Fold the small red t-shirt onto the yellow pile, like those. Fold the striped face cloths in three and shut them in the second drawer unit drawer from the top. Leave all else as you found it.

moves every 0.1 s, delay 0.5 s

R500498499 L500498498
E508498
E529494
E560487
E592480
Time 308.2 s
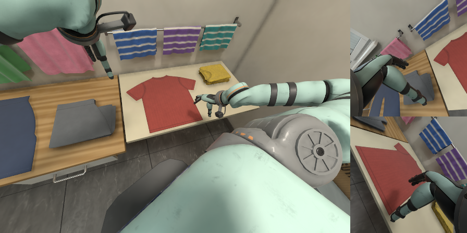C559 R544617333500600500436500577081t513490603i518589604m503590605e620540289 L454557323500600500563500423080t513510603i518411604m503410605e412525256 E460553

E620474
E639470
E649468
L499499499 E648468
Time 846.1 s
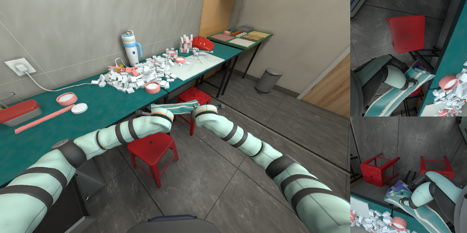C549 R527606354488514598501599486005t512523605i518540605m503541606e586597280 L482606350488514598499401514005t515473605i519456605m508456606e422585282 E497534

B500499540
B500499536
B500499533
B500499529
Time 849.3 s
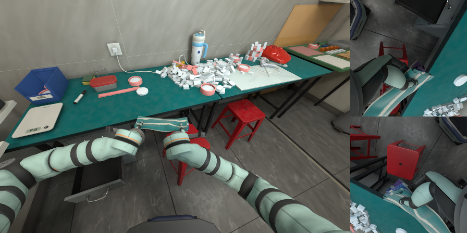C549 R508612326508516598499599484005t512523605i518540605m503541606e563613267 L463612331508516598501401516005t515473605i519456605m508456606e395585268 E497534

R486515489499505501500 L488515495499505500500
R487517491499505501500 L489517497499505500500
R489519492499504500500 L490519498499504501500
R490519493499503500500 L491519498499504501500
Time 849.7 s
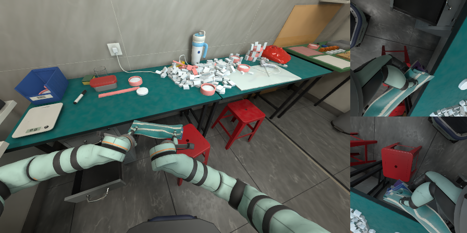C549 R501617320515517597498599483005t512523605i518540605m503541606e554616262 L456617327515517597503401517005t515473605i519456605m508456606e387582261 E497534

R491520493498503501500 L492519499499504500500
R491521494498503501500 L493520500499503500500
R492520495499503501500 L493520501499503500500
R494516496499502501500 L494516501499503500500
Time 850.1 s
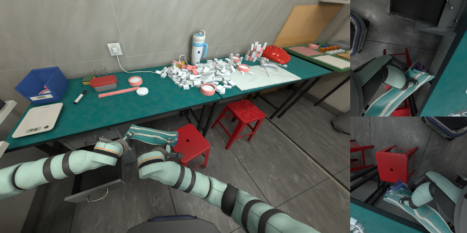C549 R495625316523518596496598482005t512523605i518540605m503541606e548617259 L452625326522519596504402518005t515473605i519456605m508456606e383581255 E497534

R497511497499502500500e498496506 L496511500
R499505498 L499505500500501501500
hold
hold
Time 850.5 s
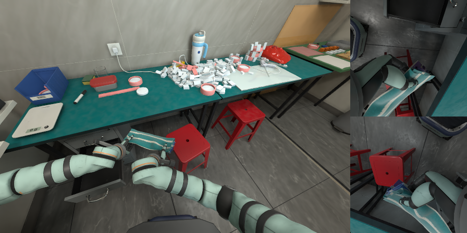C549 R491635313528520594495598481005t512523605i518540605m503541606e545617258 L448635327527520594505402519005t515473605i519456605m508456606e382582252 E497534

hold
L500498499
hold
L501499499
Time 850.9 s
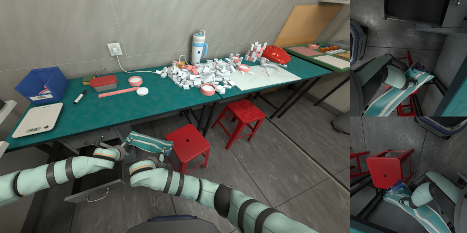C549 R490638313529521593494598480005t512523605i519540605m503541606e544616260 L447638327529521593506402520005t515473605i519456605m508456606e382583252 E497534

R501503499e500504501 L501503499e500504502
R501511499e500514502 L501511499499500500500e499510505
R501519499499500500500e500523506 L501519499e497517508
R501524500e501526510 L500525500e497521509
R501526500e501527509 L500526500500500500500e497523509
R500521499e499529505 L501521499e497522508
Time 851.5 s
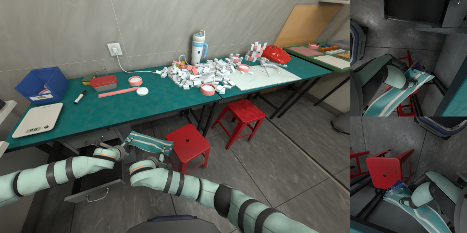C549 R490639313529521593494598480005t512523605i519540605m503541606e544616260 L447639327529521593506402520005t515473605i519456605m508456606e382583252 E497534

R501518499e498530502 L501518499e496523507
R501518499e498530502 L500517499e496522507
R501518499e498529504 L501517500e496522508
R501518499e499529506 L501517500e496523508
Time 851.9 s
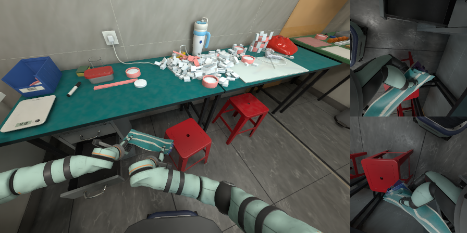C552 R490638306529522593494598479005t512523605i519540605m503541606e545615255 L447638320529522593506402521005t515473605i519456605m508456606e381580248 E497534

R501517499e498529507 L501516499e496523507
R501513500e497529507 L500513499e495521507
R500507500501500500500e495528505 L500507500501500500500e494518508
R500500500e496516503 L500499501502500500500e497509505
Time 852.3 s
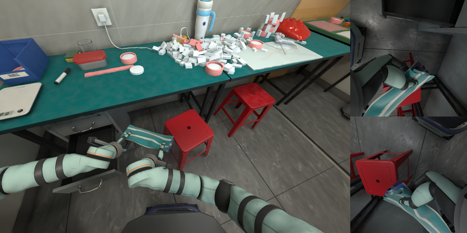C556 R490633298529522593494598479005t512523605i519540605m503541606e545615248 L448633312529522593506402521005t515473605i519456605m508456606e379576243 E497534

L501496500
R501496498
R501499498501500500500
hold
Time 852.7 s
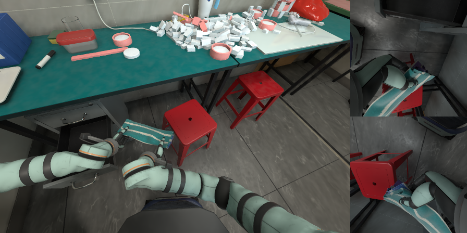C560 R491625290529522593494598479005t512523605i519540605m503541606e544613242 L448625303529522593506402521005t515473605i519456605m508456606e377569238 E497534

hold
R501500499
hold
hold
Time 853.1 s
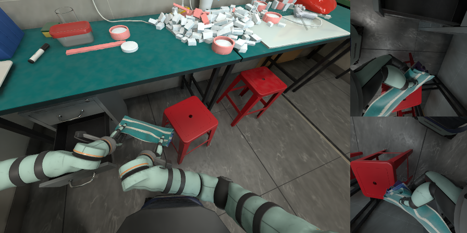C560 R491623289529521593494598480005t512523605i519540605m503541606e544613242 L448623303529520593506402520005t515473605i519456605m508456606e377569238 E497534

hold
hold
Le501510494
Le503525483
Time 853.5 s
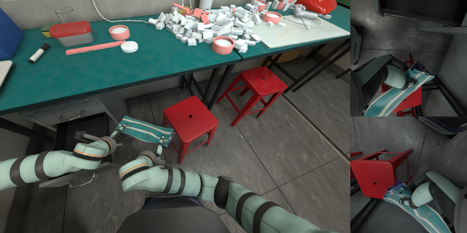C560 R491623289529521593494598480005t512523605i519540605m503541606e544613241 L448623303529521593506402520005t515473605i519456605m508456606e377569238 E497534

Le507535475
Le512539471
L501498499e516541470
Le522543470
Le528543470
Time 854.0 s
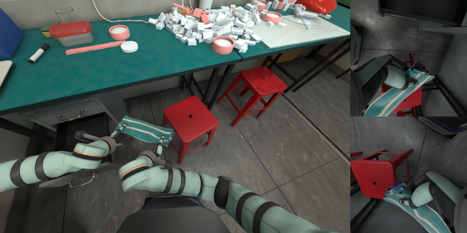C560 R491623289529521593494598480005t512523605i519540605m503541606e544613241 L448623303530521593506402520005t515473605i519456605m508456606e377573234 E497534

Le535543470
Le543542471
Le550539473
Le556534477
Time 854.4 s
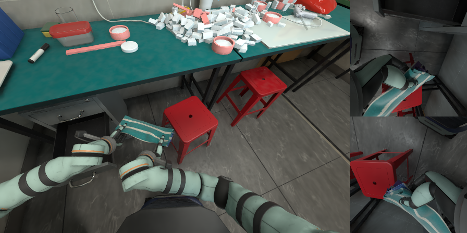C560 R491623289529521593494598480005t512523605i519540605m503541606e544613241 L448623303530521593506402520005t515473605i519456605m508456606e384591221 E497534

Le561530481
Le563524486
Le545514493
L501498499
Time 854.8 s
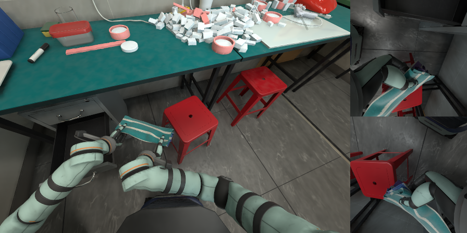C560 R491623289529521593494598480005t512523605i519540605m503541606e544613241 L448623303530521593506402520005t515473605i519456605m508456606e401608208 E497534

hold
hold
hold
hold
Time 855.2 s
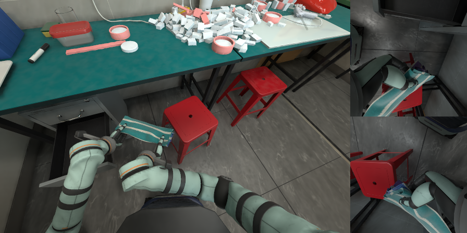C560 R491623289529521593494598480005t512523605i519540605m503541606e544613242 L448623303530521593505402520005t515473605i519456605m508456606e421617202 E497534

hold
L500499500
B501500502
B505501511
B510503522
B511503524
B507502515
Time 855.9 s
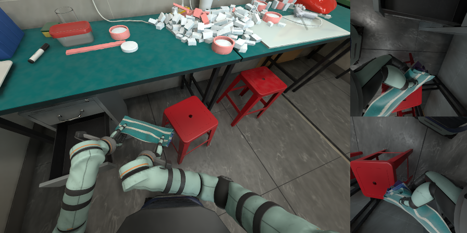C560 R491623289529521593494598480005t512523605i519540605m503541606e544613242 L448623303530521593506402520005t515473605i519456605m508456606e425618201 E497534

hold
B500500501
B501500502
B502500503
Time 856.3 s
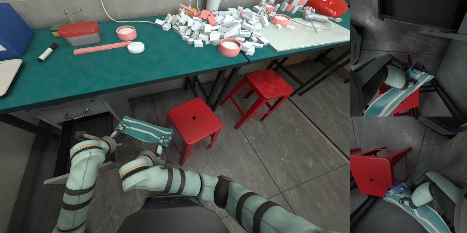C560 R491623289529521593494598480005t512523605i519540605m503541606e544612242 L448624303530521593506402520005t515473605i519456605m508456606e425618201 E497534

B502500504
B502501505
B503501506
B504501507
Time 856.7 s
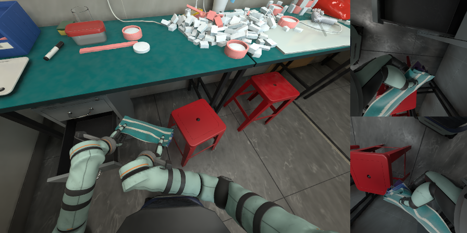C560 R491623289529520594494598480005t512523605i519540605m503541606e543613242 L448623303529520593506402520005t515473605i519456605m508456606e425619201 E497534

B504501508
B504501509
B504501510
B505501511
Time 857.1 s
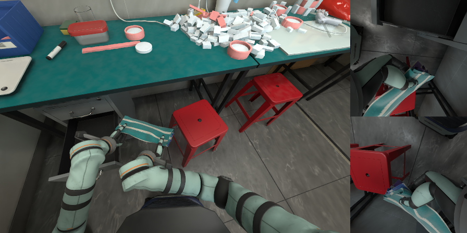C560 R491623289529521593494598480005t512523605i519540605m503541606e544613242 L448623303530520593506402520005t515473605i519456605m508456606e425618201 E497534

B506501512
B506501513
B506502513
B506502513
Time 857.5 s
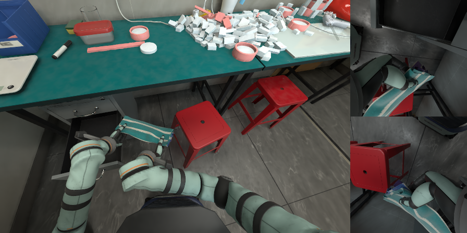C560 R491623289529521593494598480005t512523605i519540605m503541606e544613242 L448623303530521593506402520005t515473605i519456605m508456606e425618201 E497534

B506501514
B507501515
L501498499500500501500 B508502516
B508502516
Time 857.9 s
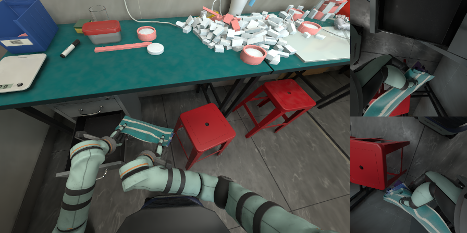C560 R491623289529521593494598480005t512523605i519540605m503541606e543613242 L448623303530521593506402520005t515473605i519456605m508456606e425618201 E497534

B507502516
B507502517
B508502517
B508502517
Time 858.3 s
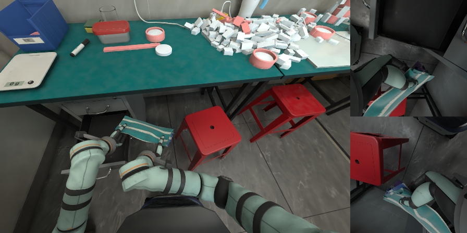C560 R491623289529521593494598480005t512523605i519540605m503541606e543613242 L448623303529521593506402520005t515473605i519456605m508456606e425618201 E497534

B508502517
B508502518
B509502518
B509502518
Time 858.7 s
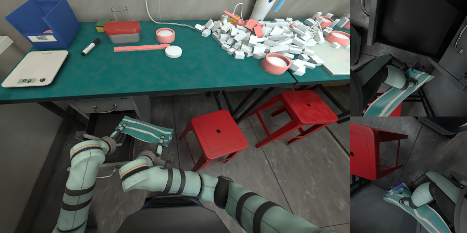C560 R491623289529521593494598480005t512523605i519540605m503541606e544613242 L448623303529521593506402520005t514473605i519456605m508456606e425618201 E497534

B508502518
B508502517
B508502517
B508502517
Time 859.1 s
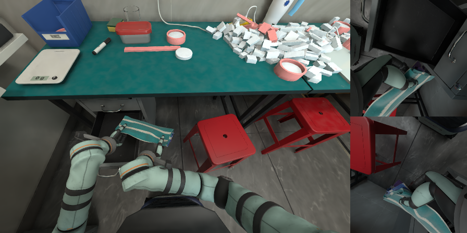C560 R491623289529521593494598480005t512523605i519540605m503541606e544613242 L448623303529521593506402520005t514473605i519456605m508456606e425618201 E497534

B508502517
B508502517
B507502516
B507502515
